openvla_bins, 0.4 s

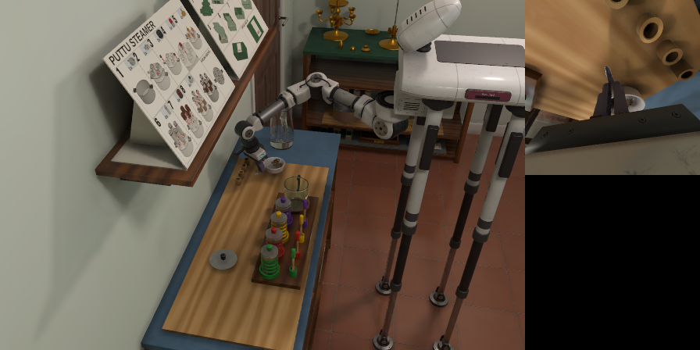R -5 -29 2150, 30 68 67, -62 -39 68, 7. Base. Camera 2113, -2 -80 -60

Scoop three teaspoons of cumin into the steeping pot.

139 127 69 131 150 145 0 128 128 128
